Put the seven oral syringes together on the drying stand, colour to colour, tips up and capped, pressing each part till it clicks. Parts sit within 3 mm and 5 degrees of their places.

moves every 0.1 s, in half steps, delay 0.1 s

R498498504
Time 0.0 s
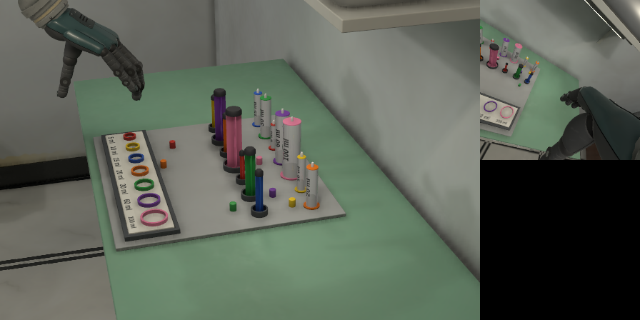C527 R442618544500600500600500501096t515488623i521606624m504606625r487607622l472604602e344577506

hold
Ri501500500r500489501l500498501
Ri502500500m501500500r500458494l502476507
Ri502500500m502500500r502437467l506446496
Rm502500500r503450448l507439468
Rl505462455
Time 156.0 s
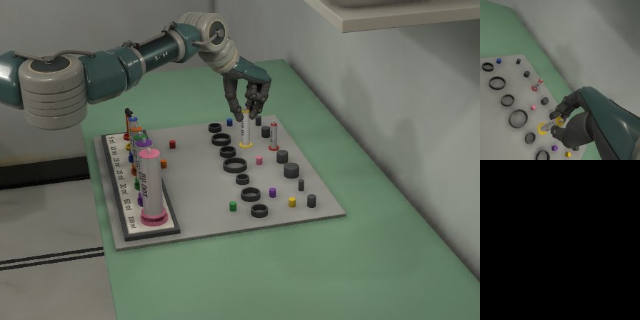C527 R499660613501600500580499561010t515534624i523559625m506558625r490543556l478542550e425615536

R408486576
R410486577
R408486576e516484524
R407484575
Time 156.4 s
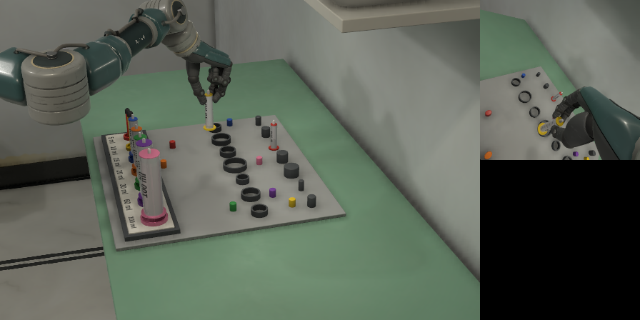C527 R481658629501600500579499561009t515535624i523559625m506558625r490543556l478542550e426614538

R404482572
R402482566
R402486556
R405486544
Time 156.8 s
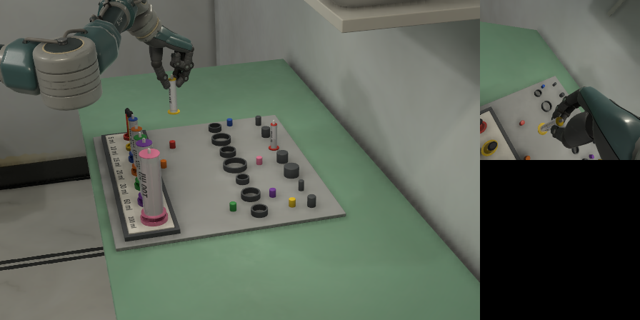C527 R461654643501600500579499561009t515535624i523559625m506558625r490543556l478542550e430611544

R424488526
R448492510
R472496503
hold
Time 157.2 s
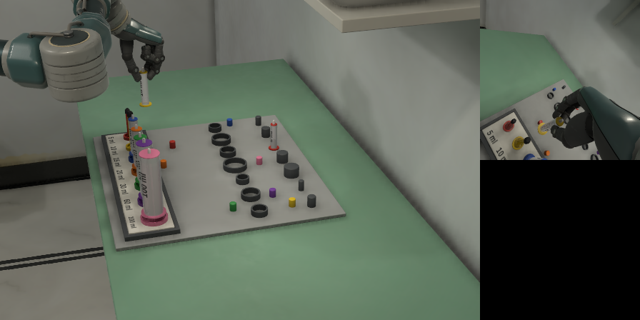C527 R448652647501600500579499561009t515535624i523559625m506558625r490543556l478542550e432609549

R497500503
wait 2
R487500499
R479500498
R469502495
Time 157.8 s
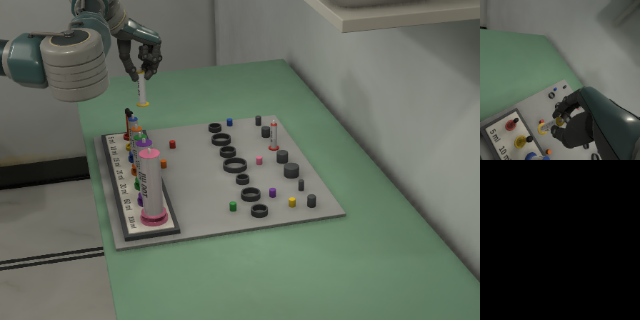C527 R447652647500600500579500561009t515535624i523559625m506558625r490543556l478542550e432609549

R466504494
R471508496
R483510499
R491514501
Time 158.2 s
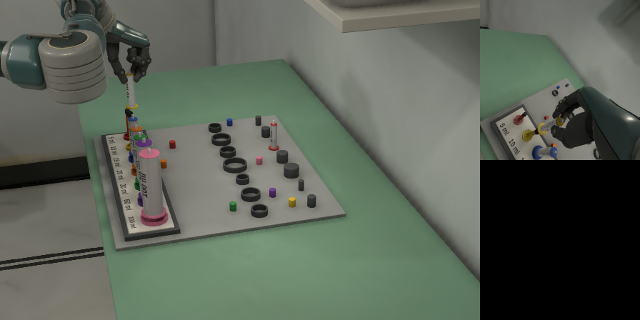C527 R441653646501600500579499561009t515535624i523559625m506558625r490543556l478542550e431610548

R495520502
R497524503
R497528503
R497534501501500498500
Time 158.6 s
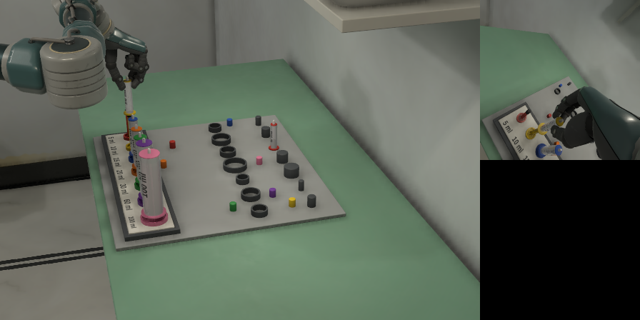C527 R440657646500600500579500561009t515535624i523559625m506558625r490543556l478542550e432612548

R497540501
R497540501501500498500
R497536501e497516497
R497536501
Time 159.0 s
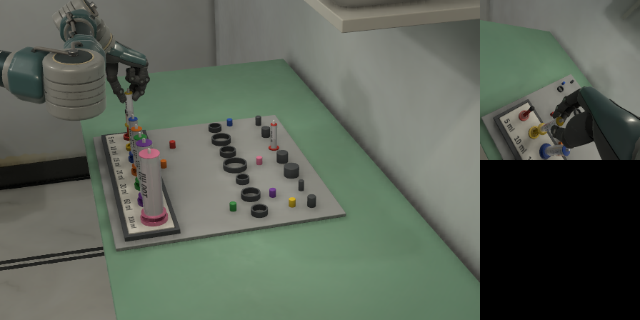C527 R440664646501600501579498561009t515535624i523559625m506558625r490543556l478542550e431618548

R497536501
R497526501
R497516501m500496499
hold
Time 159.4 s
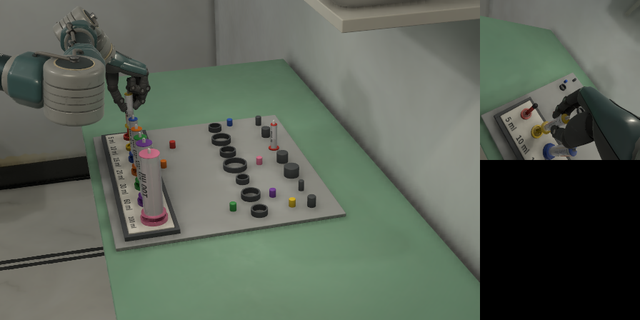C527 R440669646502600501579498561009t516534624i523559625m506558624r490543556l478542550e431620548

hold
Rt500509497i499496498m500496499
R497504501t500503499i500498499m500499499
Rt500499500i500501500m500501500
R497502501500500500500t500499500
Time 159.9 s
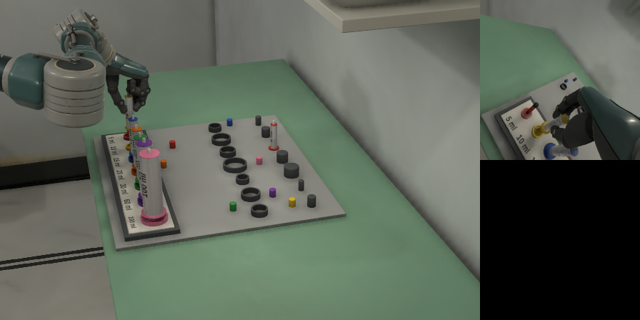C527 R440670646502600501579498561010t516534624i523559625m506558625r490543556l478542550e431620548

R497486501501500498500t500498500i500502500m500502500
R497468501502500494500t500498500i500503500m500503500
R497456501505500493500t500495500i500506500m500507500r500499501l500499501
R497456501504500495500t500494500i500506500m500508500r500499502l501497503
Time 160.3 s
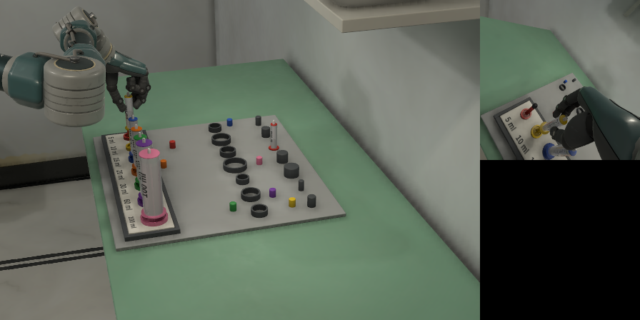C527 R440668646503600502579497561015t515531624i523562625m506561624r490543556l478542550e431619547

R497458501504500495500i500505500r500498506l500499504
R496460498502500494500m500503500r500499504l500499503
R488472486502500494500m500501501l500499505
R481484472504500495500r500498503l501499504
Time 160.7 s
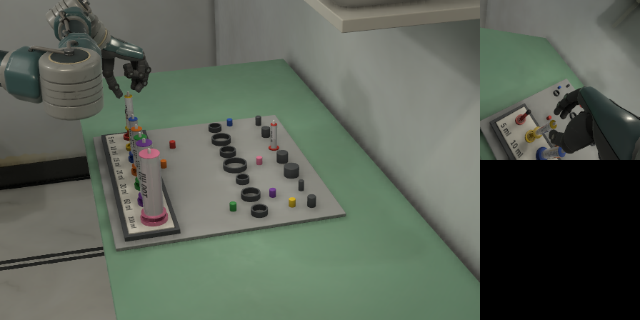C527 R440659645507600505579492561028t515526624i524568625m506568624r490541561l478540554e430615546

R483494473r500498503l501500504
R489502484r500499503
R494510498e495500496
R497516503r500500502
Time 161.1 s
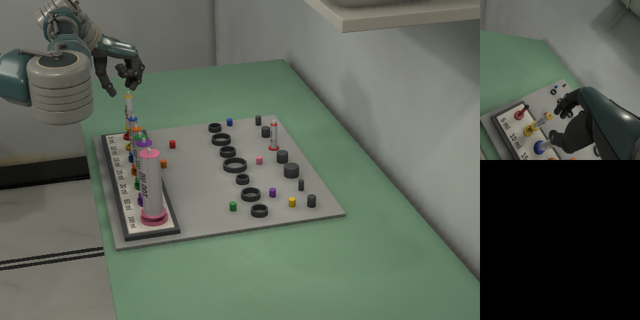C527 R437657640509599507579489560028t515526624i524568625m506569625r490539564l479539559e427615540

R497520503r500501501
R497526501r500501501
R498532499
R498540499i500501501
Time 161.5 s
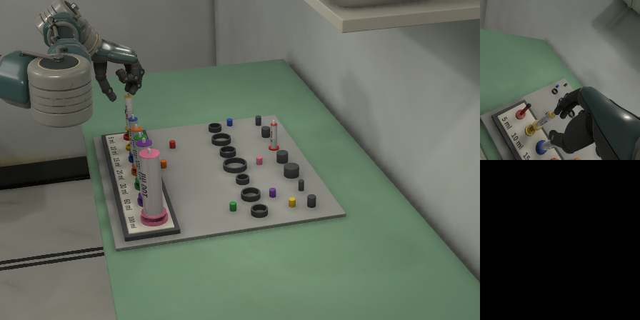C527 R437660641510599508579488560028t515525624i523568624m506569625r491540565l479539559e427617540

R496550498
R498550499i500501502
R496544498
R496540498i501501502
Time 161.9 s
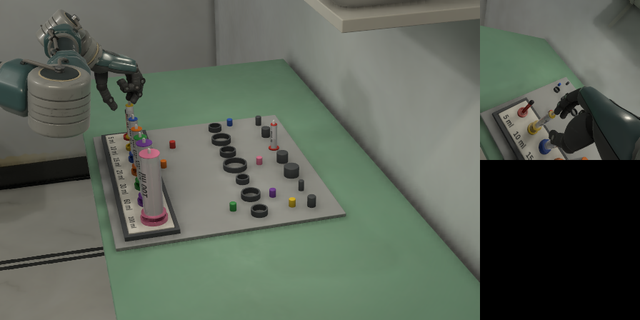C527 R437665641510599508579487560028t515525624i523568625m506569625r491540566l479539559e426621540

R496532498
hold
R496524500i500502501
hold
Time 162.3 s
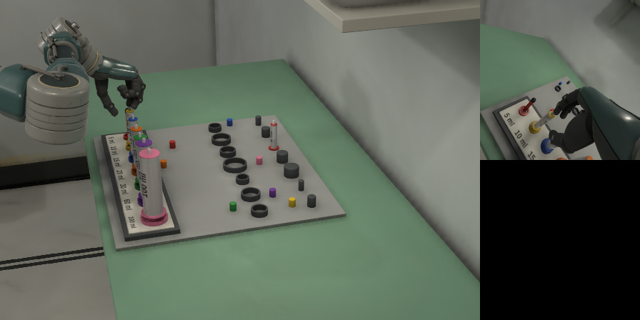C527 R437668640511599509579486560028t515525624i524568626m506569625r491540566l479539559e426623539

R497520501i500502500
R498502499493500506500e504486506
R503482499i501500500m500499500
R524462504494500504500t500501500i500499500
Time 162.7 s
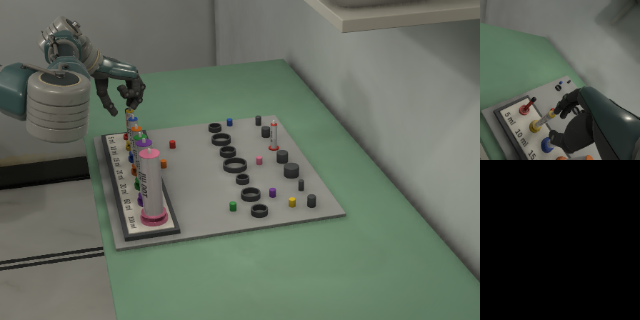C527 R437668640509599507579488560029t515525624i524569626m506569625r491540566l479539559e426623539

R551452507494500504500
R581468509e505468504
R604488512497500503500e507482509
R614508512497500503500e511494520
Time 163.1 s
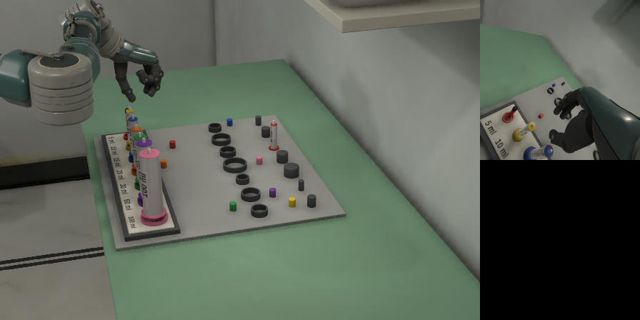C527 R450660641507600504579492561027t515526624i524568626m506568625r491540566l479539559e427616541

R614518512498500504500e513504525
R613522512498500504500e515506531
R613526512
R613530512497500501500
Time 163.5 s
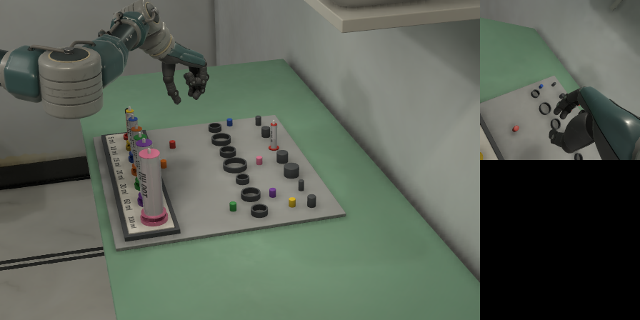C527 R474664643503600503579496561027t515526624i524568626m506568625r491540566l479539559e430615546

R613532512497500501500
R613532512497500501500
R611532511497502501500
R608530512e521512579
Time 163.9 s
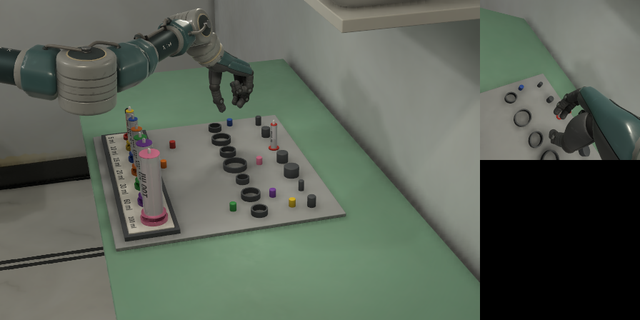C527 R497670644501600501579499561027t515526624i524568626m506568625r491540566l479539559e434619556

R599528512500500500500
R577520509
R550516506
R524508504
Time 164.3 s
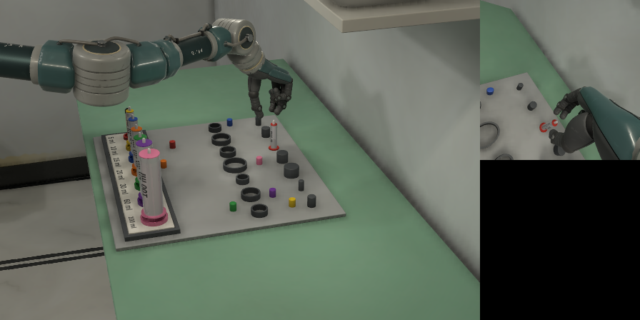C527 R516676646500600500579500561027t515526624i524568626m506568625r491540566l479539559e438621571

hold
hold
hold
R497508501
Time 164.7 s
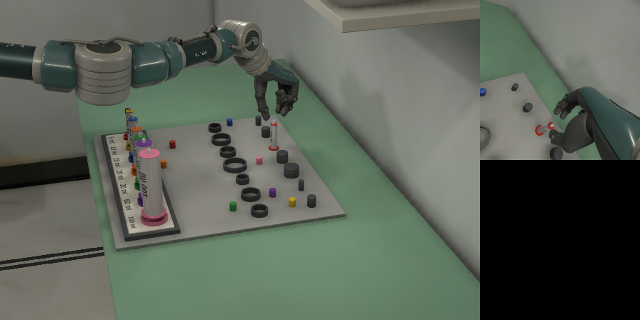C527 R518676646501600500579499561027t515526624i524568626m506568625r491540566l479539559e438622575

R497518501
R497528501
R499532502
R499530502
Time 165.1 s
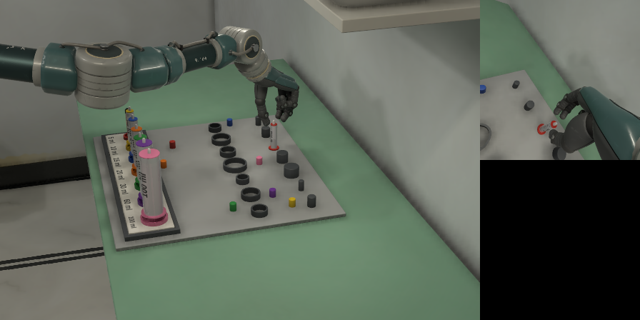C527 R518680646501600500579499561027t515526624i524568626m506568625r491540566l479539559e438624575

R497524501
R497512503
hold
hold
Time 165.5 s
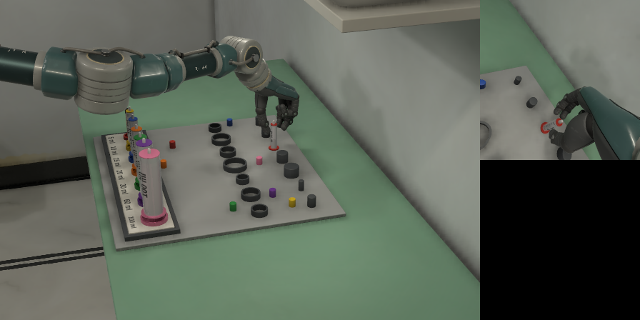C527 R518685646501600500579499561027t515526624i524568626m506568625r491540566l479539559e437627576

Rt500502500i500497500m500497500
Rt500504500i500494500m500495500
Rm500495500
Rt500504500i500494500m500495500
Rt500503500i500494500m500495500
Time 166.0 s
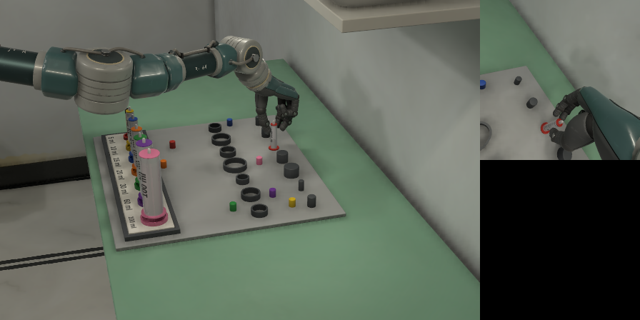C527 R518685646501600500579499561019t515530624i524563626m506563625r491540566l479539559e437627576

Rt500503500i500494500m500495500
Rt499504500i500494500m500494500
Ri500494500m500494500
Rt499500500m500499500
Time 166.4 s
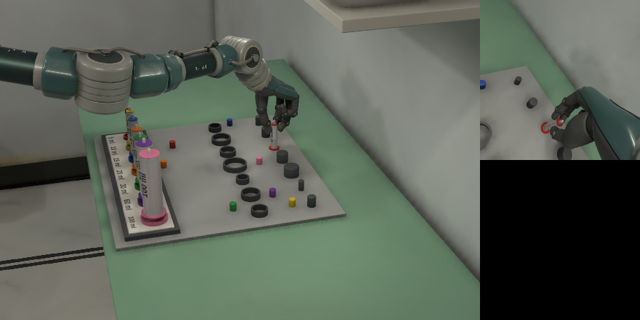C527 R518685646501600500579499561010t515533624i524557626m506558626r491540566l479539559e437627576

Rt501506498i499497498m500498498
Rt502511497i498497498m499496497r500500497l500500498
Rt502513496i499497498m499495497
Rt501509497m500496498l501500497
